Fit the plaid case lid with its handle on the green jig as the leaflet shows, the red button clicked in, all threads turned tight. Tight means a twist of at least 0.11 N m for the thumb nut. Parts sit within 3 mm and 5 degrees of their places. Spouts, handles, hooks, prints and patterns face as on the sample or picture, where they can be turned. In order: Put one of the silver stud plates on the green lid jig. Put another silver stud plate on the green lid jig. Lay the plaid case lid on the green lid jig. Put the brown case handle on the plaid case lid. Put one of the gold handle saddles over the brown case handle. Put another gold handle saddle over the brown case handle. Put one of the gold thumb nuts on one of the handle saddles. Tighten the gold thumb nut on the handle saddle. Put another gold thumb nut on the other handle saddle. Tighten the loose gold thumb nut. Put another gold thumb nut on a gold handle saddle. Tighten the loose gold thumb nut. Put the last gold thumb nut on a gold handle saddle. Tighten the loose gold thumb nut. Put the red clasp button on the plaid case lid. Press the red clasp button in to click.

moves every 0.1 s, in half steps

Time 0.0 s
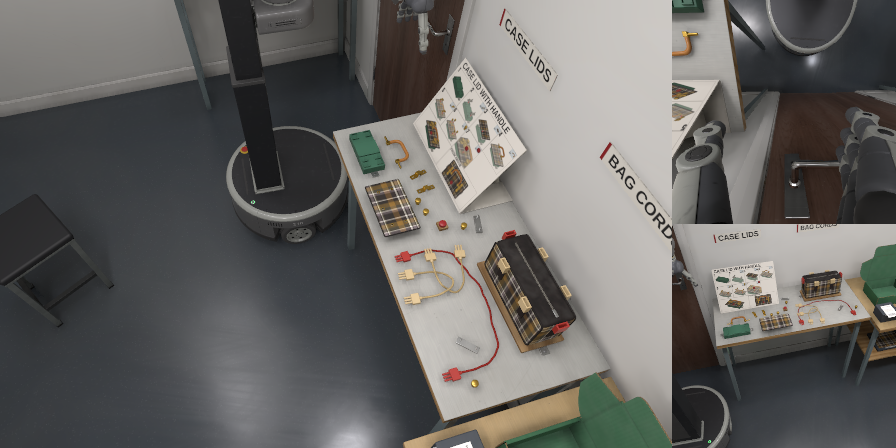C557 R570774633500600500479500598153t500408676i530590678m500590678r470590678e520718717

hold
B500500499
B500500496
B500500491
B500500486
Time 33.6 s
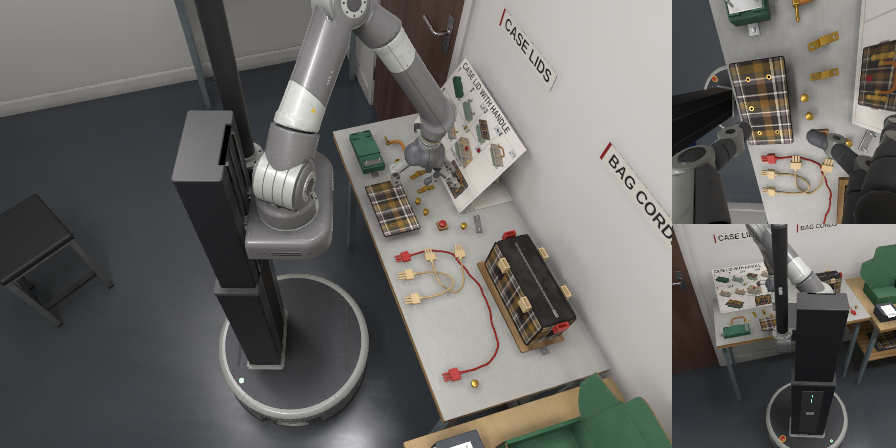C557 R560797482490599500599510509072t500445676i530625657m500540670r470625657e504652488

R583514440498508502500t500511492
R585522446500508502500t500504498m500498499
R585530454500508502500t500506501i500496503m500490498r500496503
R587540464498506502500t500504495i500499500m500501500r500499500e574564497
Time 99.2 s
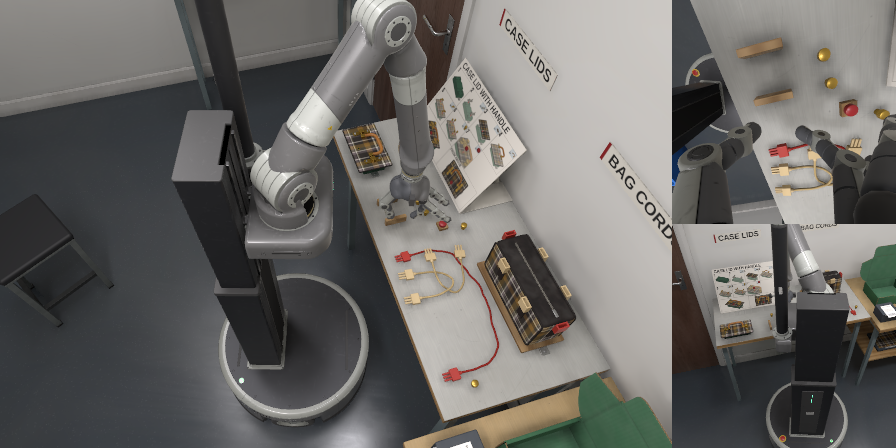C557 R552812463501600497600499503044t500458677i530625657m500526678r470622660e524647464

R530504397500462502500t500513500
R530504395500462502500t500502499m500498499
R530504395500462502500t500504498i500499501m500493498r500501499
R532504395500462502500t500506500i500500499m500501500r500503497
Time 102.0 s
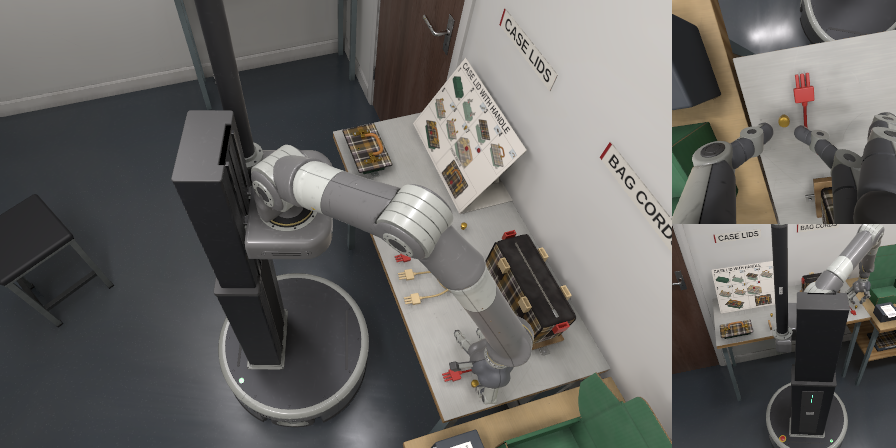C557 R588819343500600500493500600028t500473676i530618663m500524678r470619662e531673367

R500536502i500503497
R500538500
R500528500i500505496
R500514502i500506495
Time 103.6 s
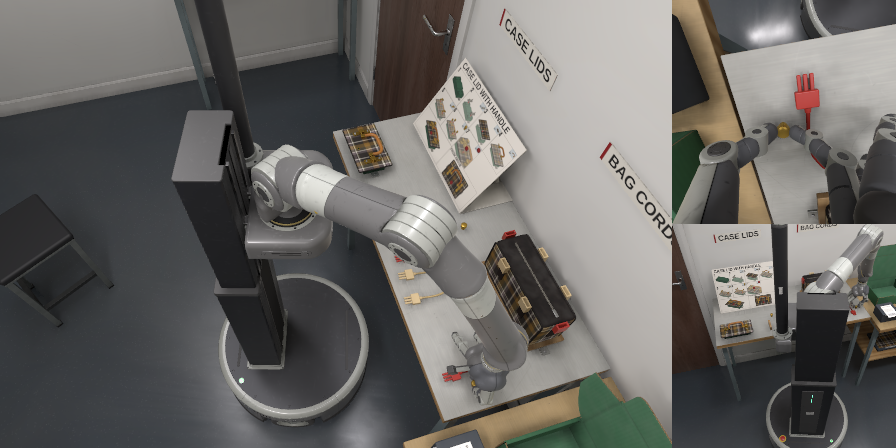C557 R588827343500600500494500600014t500480676i530622660m500517678r470618663e534679366

Ri500491507m500486494r500495504
Rt500510496i500491507m500485494r500494504
Ri500494504r500494504
Ri500497502r500494504
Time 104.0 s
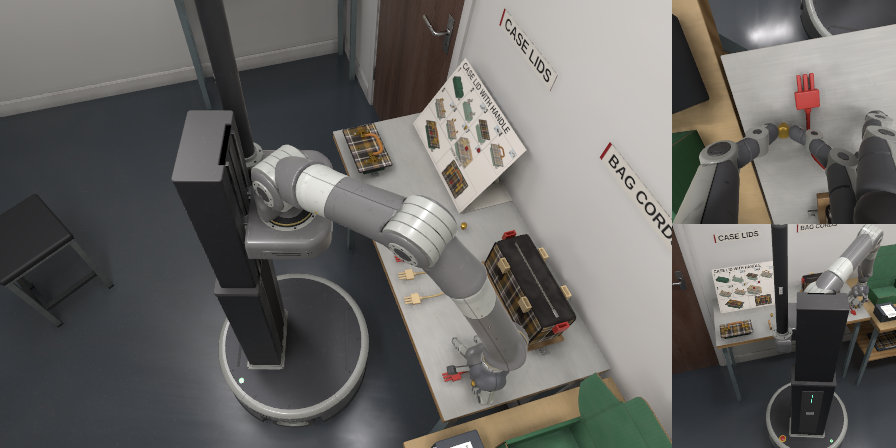C557 R588827343500600500494500600013t500480676i530610669m500516678r470611668e534679366

Rr500493505
hold
R500494500r500497502
R500482500i500502499r500502499
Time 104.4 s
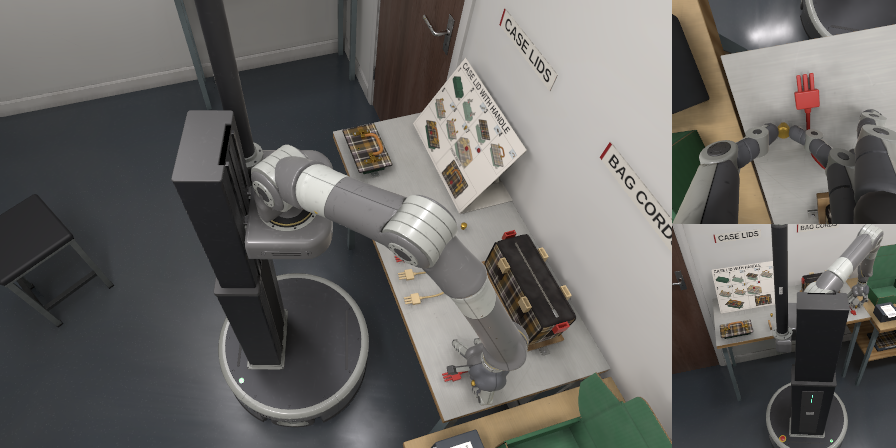C557 R588827343500600500494500600013t500480676i530606672m500516678r470605672e534679366

R500472500
R500466500
R500470500
R500484500
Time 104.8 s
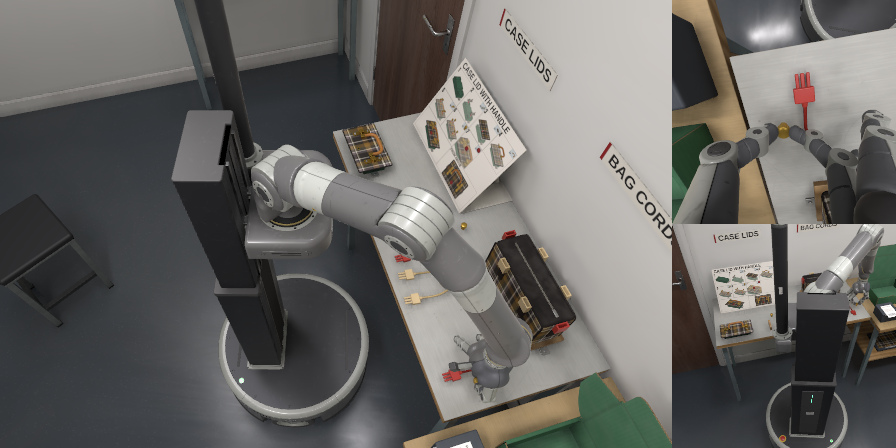C557 R588820343500600500493500600013t500480676i530608670m500516678r470608671e532674367

hold
hold
hold
R490496526500496500500
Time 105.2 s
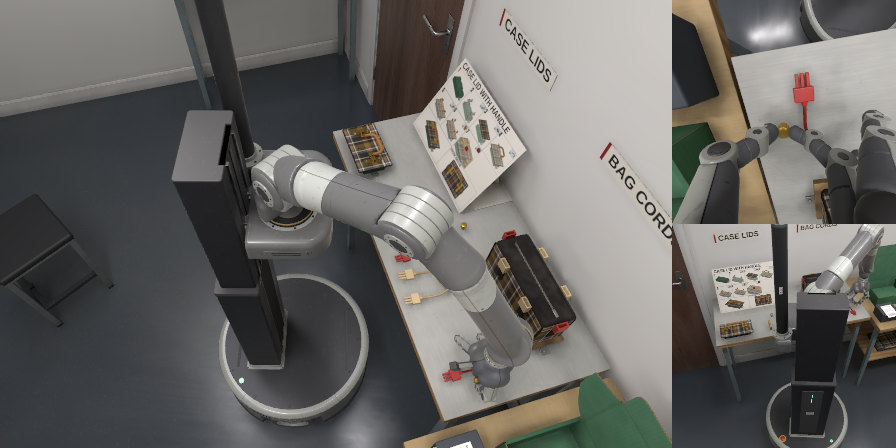C557 R588820343500600500493500600013t500480676i530608670m500516678r470608670e531674367

R479492558500492500500
R472488585500488500500
R468488599500486500500
R466488603500484500500
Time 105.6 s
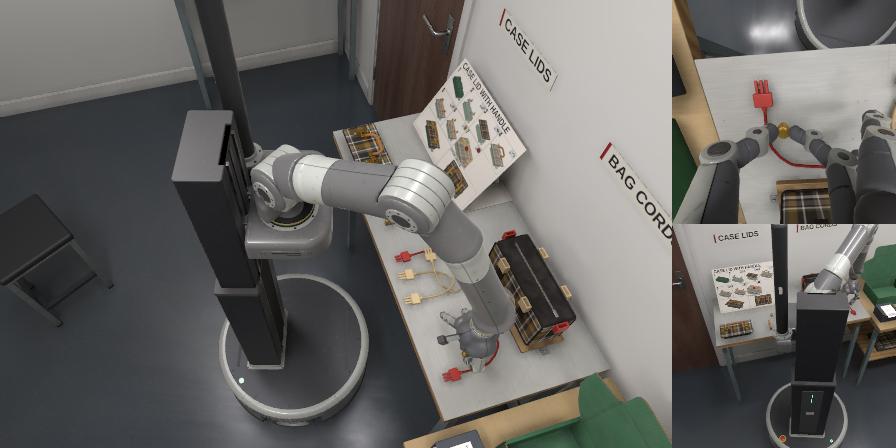C557 R582818363501600500484500599013t500480676i530608670m500516678r470608670e532665374

R466488605500484502500
R466488605500484502500
R466490603500484500500
R464490603502484500500
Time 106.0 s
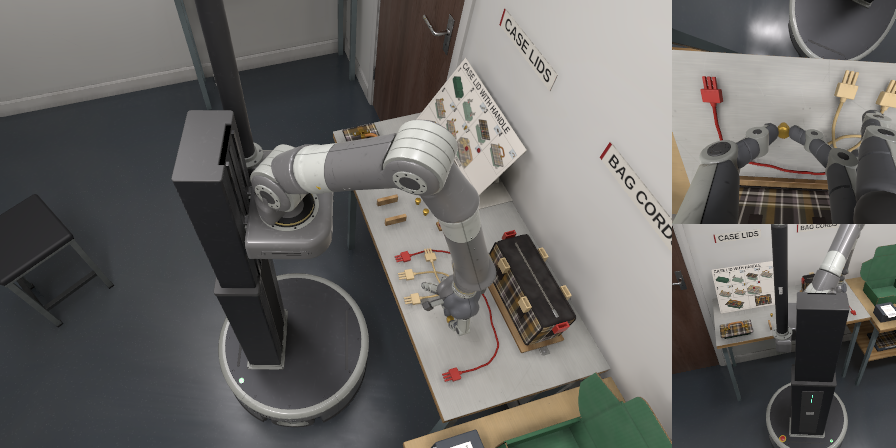C557 R574815386501600499471501596013t500480676i530608670m500516678r470608670e533657387

R464490603502484502500
R466492605500484502500
R466492605500484500500
R464492605502484500500
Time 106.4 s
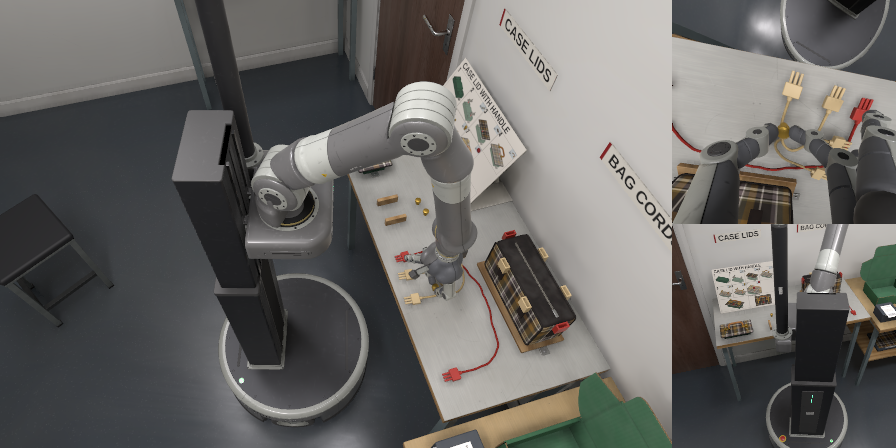C557 R566813409501600499460501591013t500480676i530608670m500516678r470608670e535651403

R464492603502484502500
R466492603500484502500
R466494605500484500500
R464494605500484500500
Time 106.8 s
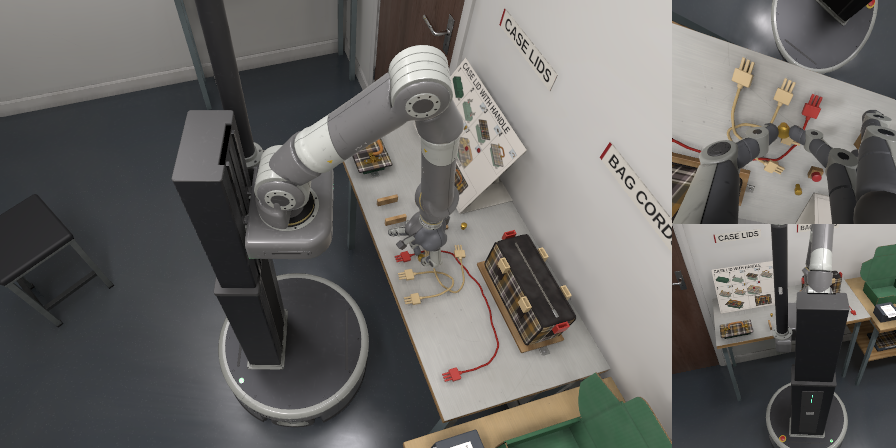C557 R558812432500600499449501586013t500480676i530608670m500516678r470608670e535647421

R464492605502484502500
R466494605502484502500
R466494603500484500500
R464494605500484500500
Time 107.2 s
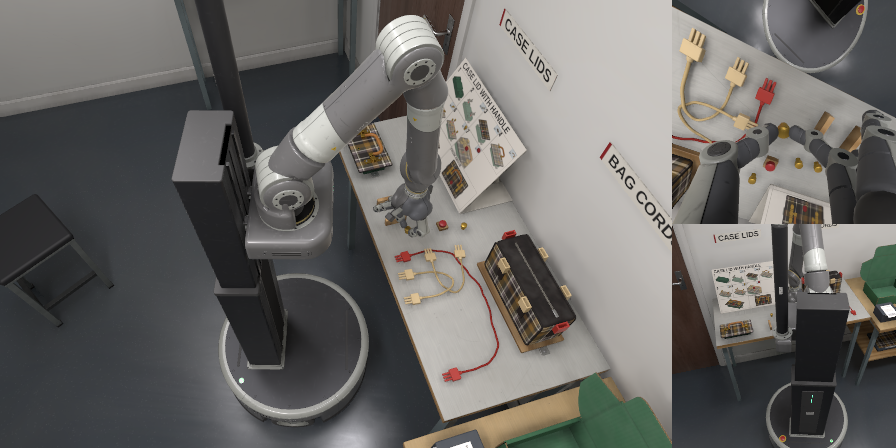C557 R551810456500600499438501579013t500480676i530608670m500516678r470608670e532645440

R464496605502484500500
R466496603502484500500e471500573
R466496603500484502500e469502571
R464496605500484500500e473504561
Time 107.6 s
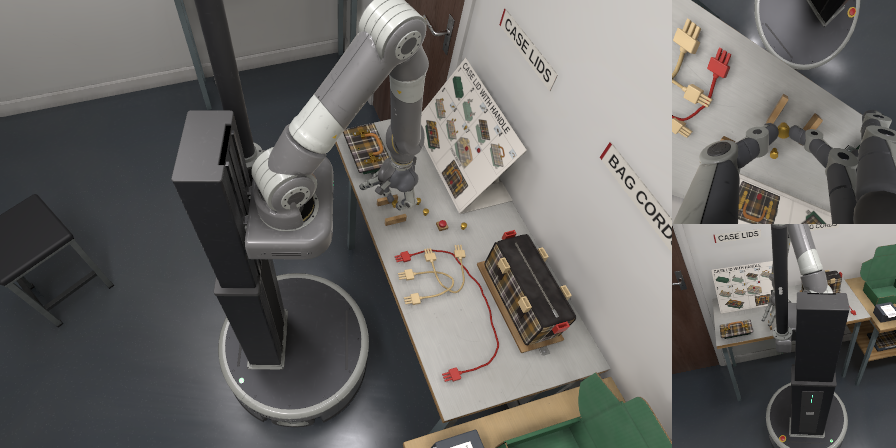C557 R543809479500600499429500571013t500480676i530608670m500516678r470608670e526645456

R464496605502484500500e475506554
R466496603502484500500e477508552
R466498603500484500500e477512550
R466498605500484500500
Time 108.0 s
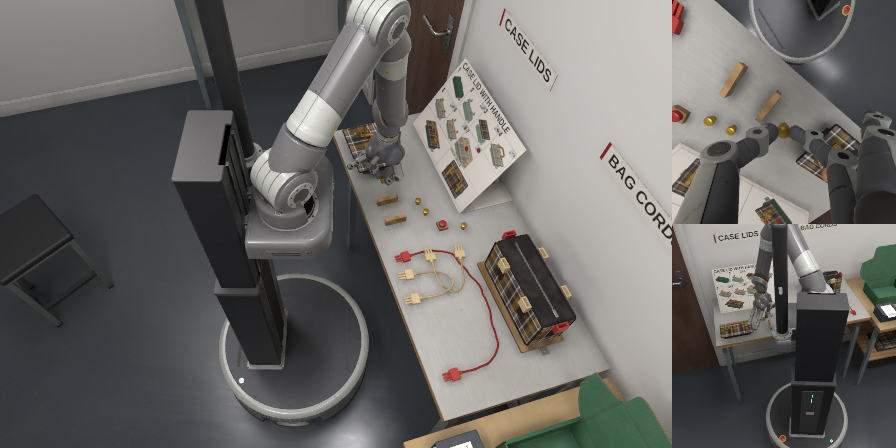C557 R535809502500600499421501561013t500480676i530608670m500516678r470608670e520647469

R464498605502484500500
R466498603502484500500
R468498597502486500500
R473498579502488500500
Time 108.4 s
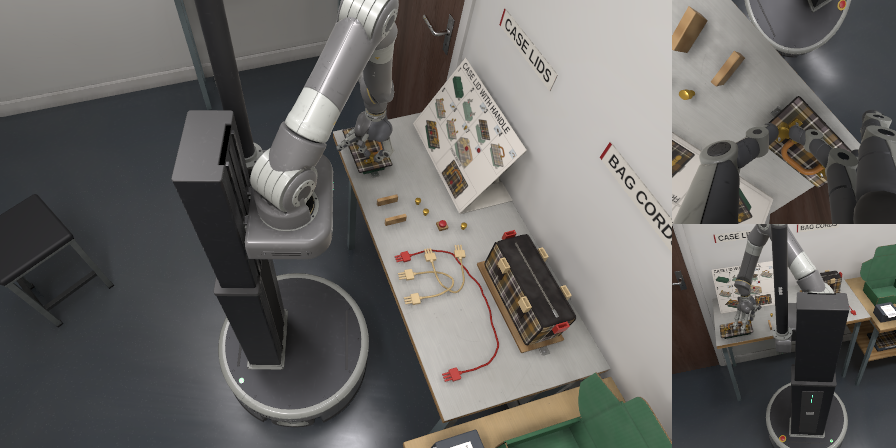C557 R527809524500600500415500552013t500480676i530608670m500516678r470608670e516651479

R481498554502490500500
R490500526
R498500508
hold
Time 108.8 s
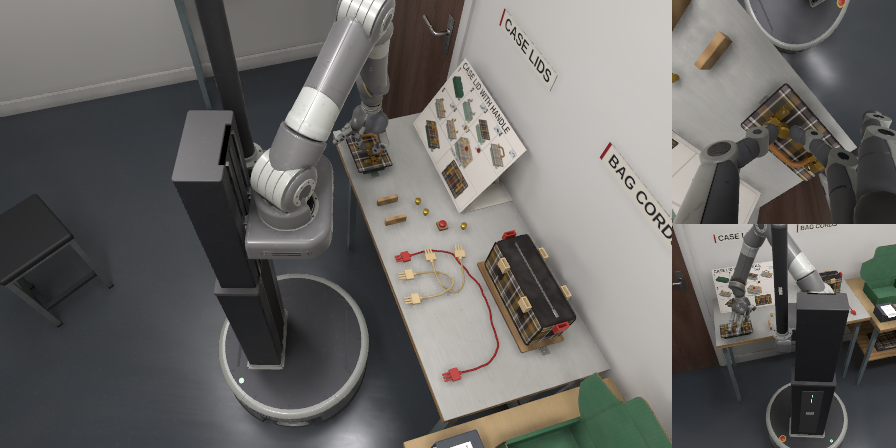C557 R526809530500600500413500549013t500480676i530608670m500516678r470608670e514653482

hold
R496516490
R492530484498500500500
R494530488
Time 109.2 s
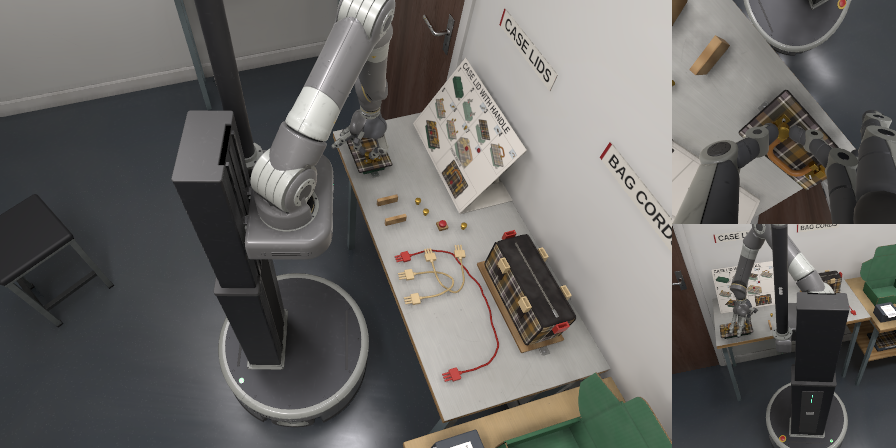C557 R524813528500600500413500549013t500480676i530608670m500516678r470608670e515655484

R498520496
R500514498
R500510498
R500506500
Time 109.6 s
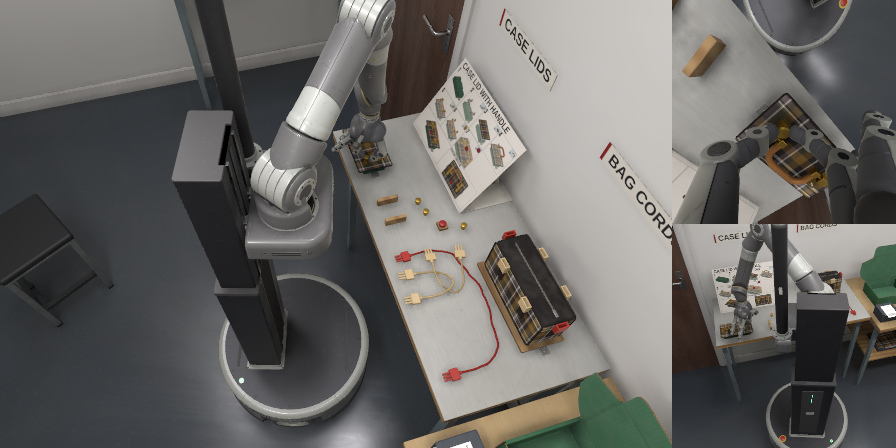C557 R524816527500600500413500549013t500480676i530608670m500516678r470608670e515657486

hold
hold
R500498500500546500500
R500498500500590500500
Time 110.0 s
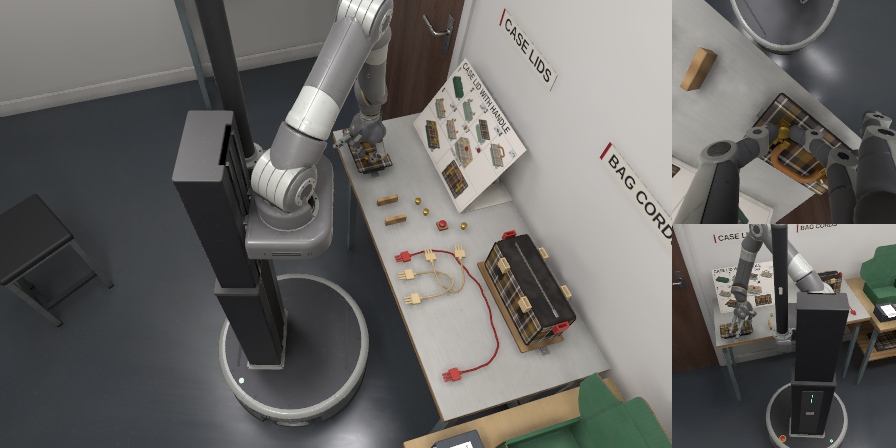C557 R524816527500600500427500569013t500480676i530608670m500516678r470608670e514657487

R500500500500604500500
R500500498500604500500
R500498498500604500500
R500498500500604500500e462498521
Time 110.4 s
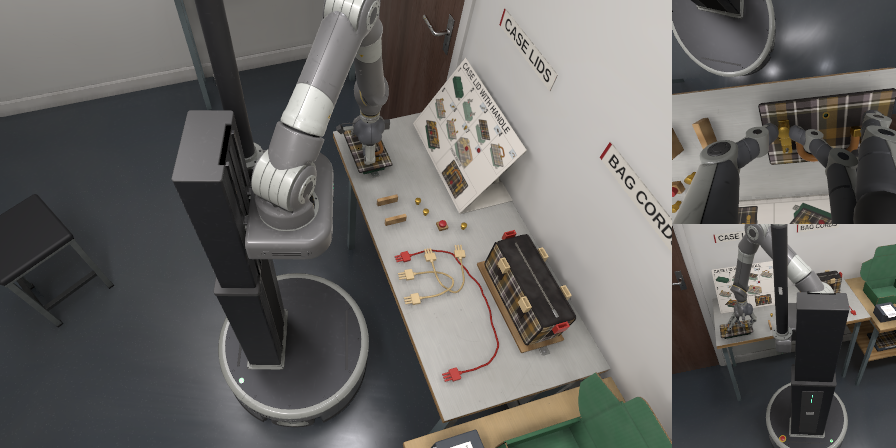C557 R524816527500600500500500600013t500480676i530608670m500516678r470608670e507657491

R500500500500604500500
R498500498500596500500
R500498498500558500500
R500498498500518500500
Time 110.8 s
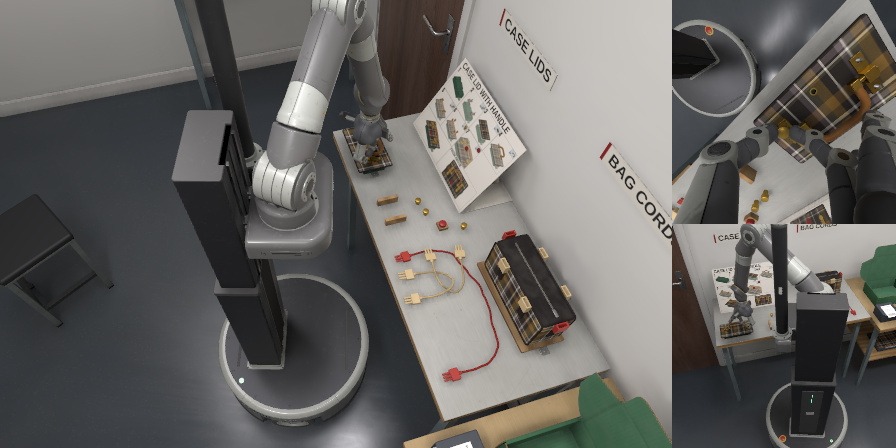C557 R524816527499600500554500584013t500480676i530608670m500516678r470608670e501657494

hold
hold
R500498500500500500500t500505498m500493497
R500496500t500501500m500499500
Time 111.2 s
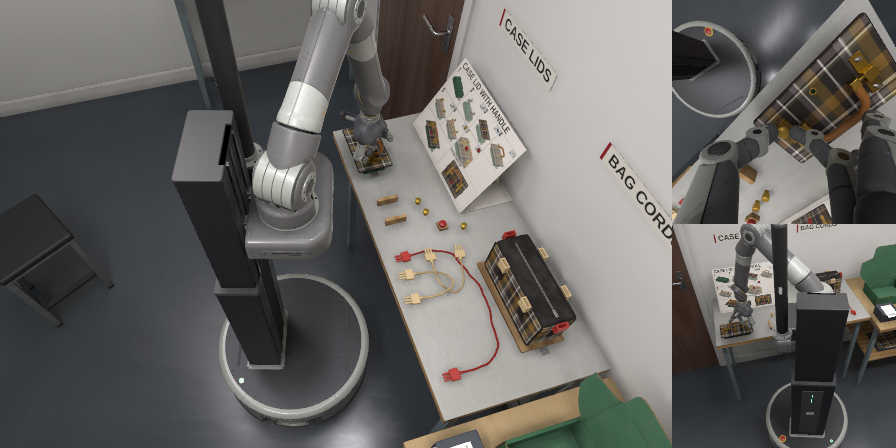C557 R524816527499600500554500584014t500480676i530608670m500517678r470608670e501657494

R500494500t500498500m500501500
R500492498500492500500t500497500m500502500
R500496500500456500500
R500500500500418500500
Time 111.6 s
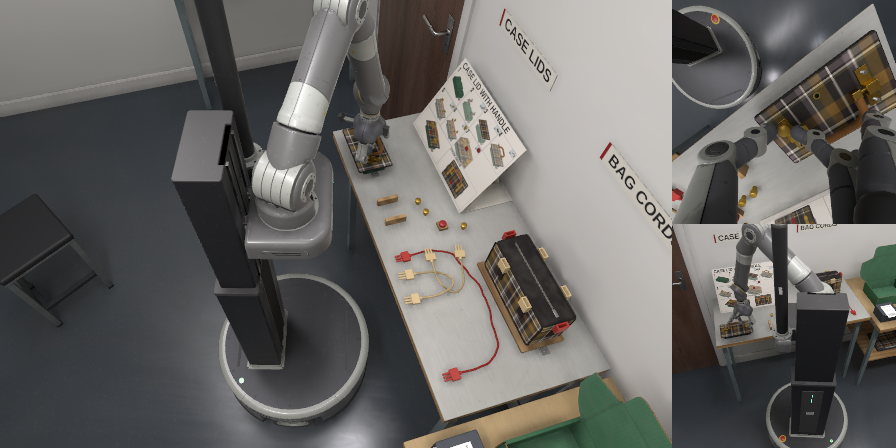C557 R524815528500600500533500595019t500478676i530608670m500519678r470608670e502656493

R502500500500402500500i500504497m500501500r500504497
R502500500500400500500i500509494m500501500r500509494
R500500500500400500500i500513490m500501500r500513490
R500500500500400500500i500508493m500501500r500508493
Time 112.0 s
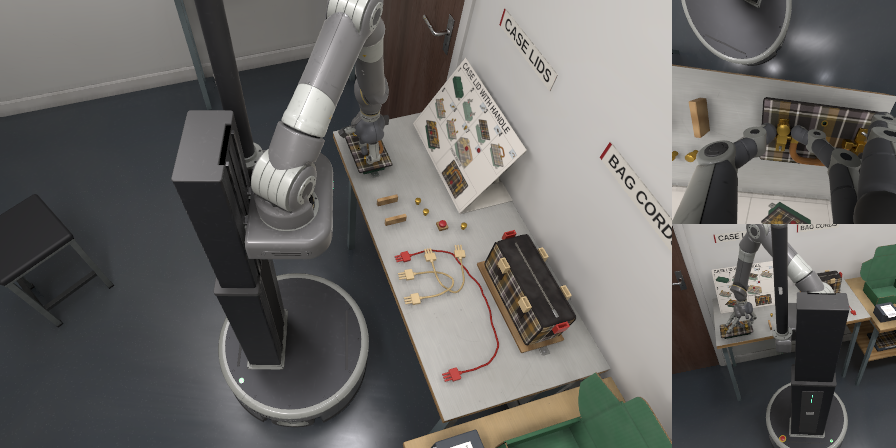C557 R524815528500600500457500590020t500477676i530617664m500520678r470617664e509656489

R500500500500402500500i500505496r500508493
R500500498500402500500i500505496r500505496
R500500498500400500500i500505496e528504483
R500500500500400500500i500505496r500505496
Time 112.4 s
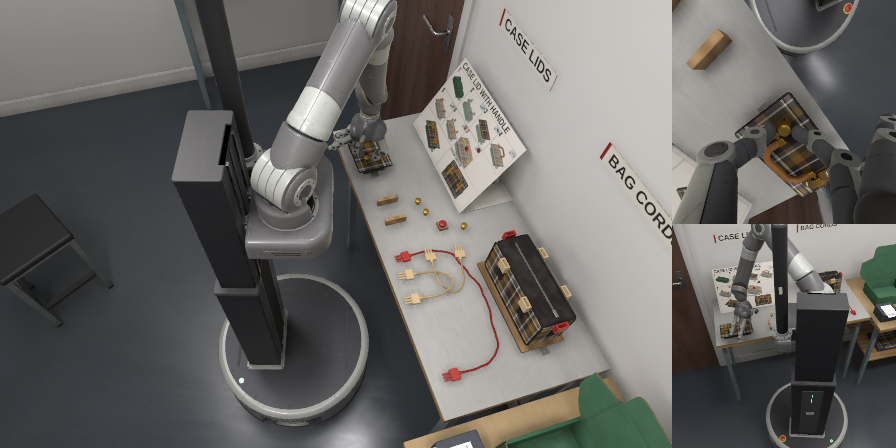C557 R525815527500600500410500543020t500477676i530621661m500521678r470621661e516657485

R500500500500400500500i500504496r500504496
R500498500500402500500
R500498500500400500500i500504497r500503497
R500500500500400500500i500503497r500505496e530510481
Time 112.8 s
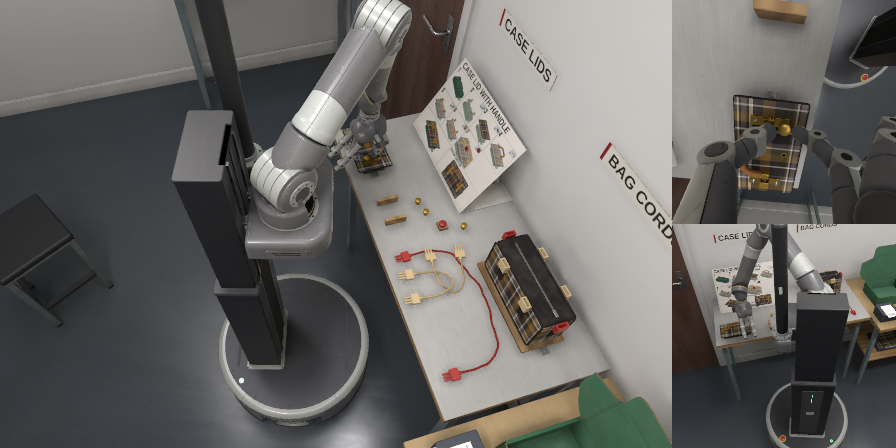C557 R525815528501600500409501457020t500477676i530623659m500521678r470621660e523658481

R500504500500402500500
R500504500500408500500r500503497
R500502500500444500500
R500500500500482500500
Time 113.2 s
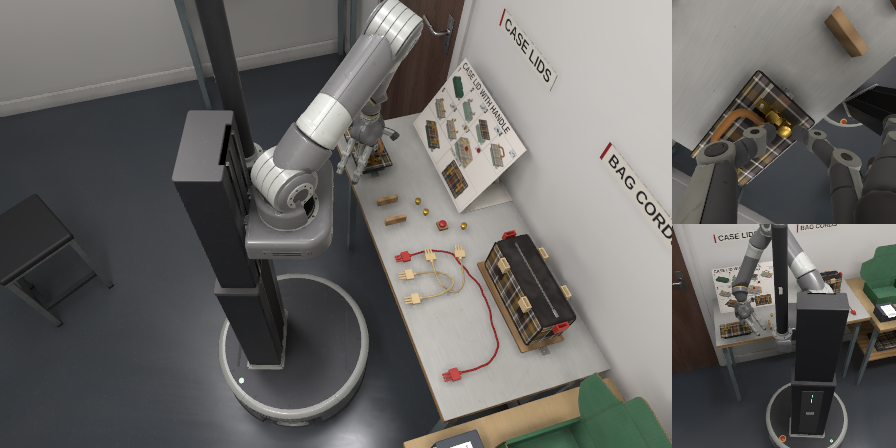C557 R525815528501600500444500417020t500477676i530624657m500521678r470625657e529661478

hold
hold
R500500498t500504500m500495500
Rt500505500
Rt500505500m500495500
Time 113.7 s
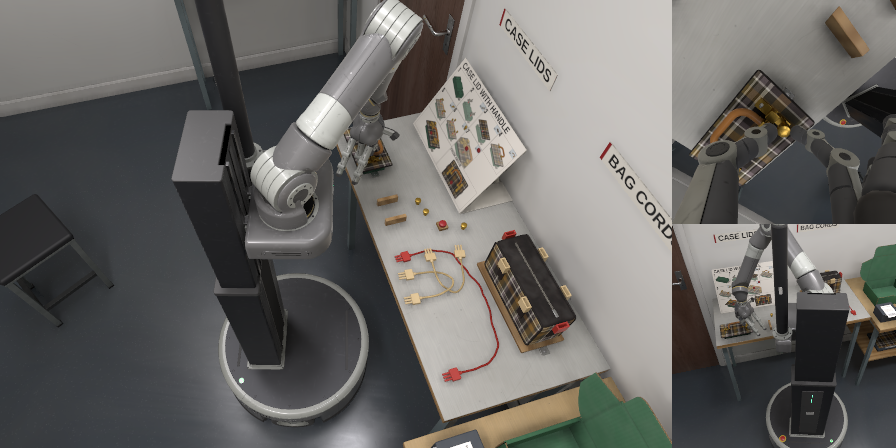C557 R525815527501600500445501417016t500479676i530624657m500518678r470625657e529661478

Rt500501500m500498499
Rt500503498i500498502m500493497r500497503
Rt500505498i500493506m500490496r500493506
Ri500493506r500493506
Rt500506498i500492506r500492506
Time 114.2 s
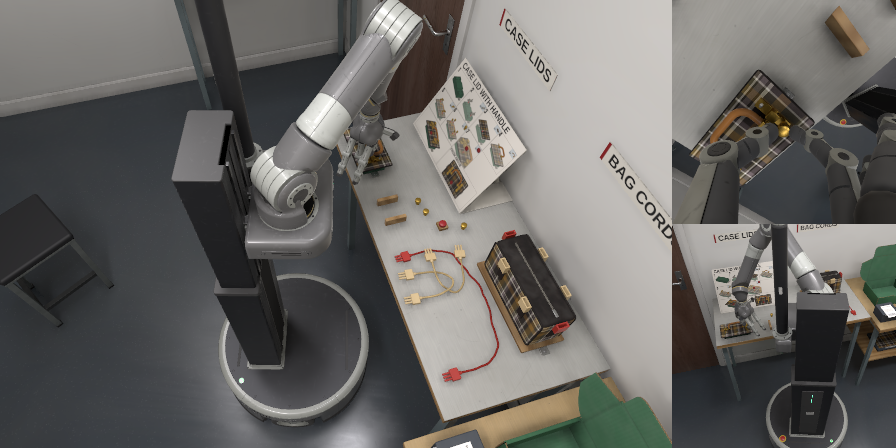C557 R525815527501600500444501417013t500480676i530619662m500517678r470620661e529661478

R500500500500508500500i500492506r500492506
R500500500500546500500i500492506r500492506
R500500500500588500500i500492505r500492505
R500500500500606500500i500492505r500492505e466488523
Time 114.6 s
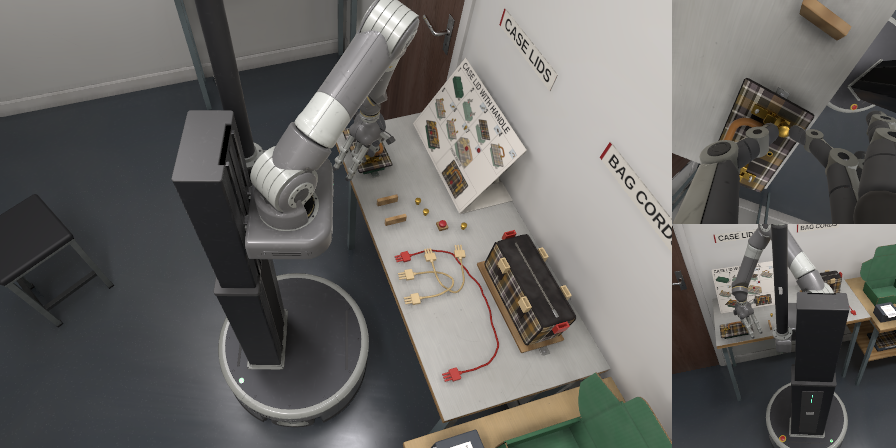C557 R525816527501600500426500433013t500481676i530611668m500517678r470611667e526660480

R500500498500608500500i500492505r500492505
R500500498500608500500i500492505r500492505
R500500498500608500500
R500500500500606500500
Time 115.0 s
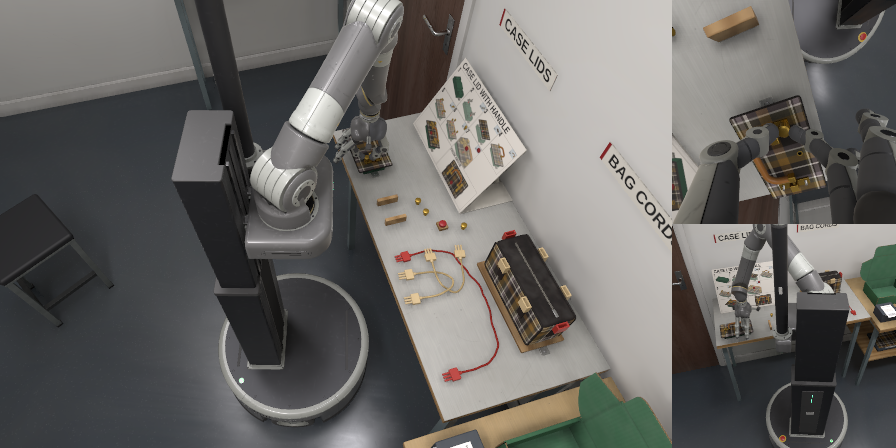C557 R525816527500600500402500521013t500481676i530600674m500517678r470601674e518658484

R500500500500606500500e464494521
R500500498500608500500
R500498498500608500500
R500500498500606500500
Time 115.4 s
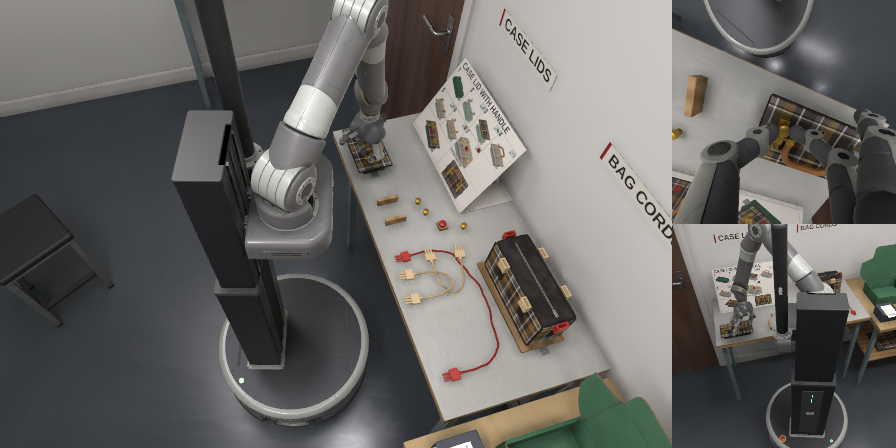C557 R525815527500600500451500587013t500481676i530599675m500517678r470600675e511656489

R500500500500606500500
R500500500500608500500
R500500500500608500500e462500521
R498500498500606500500
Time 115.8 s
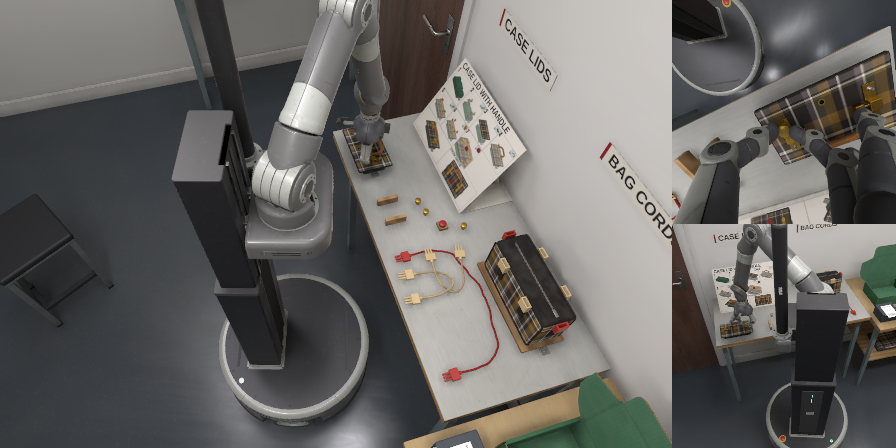C557 R525816528500600500522500598013t500481676i530599675m500517678r470600675e503656493

R498500498500606500500
R500500498500606500500
R500500500500608500500
R500500500500608500500
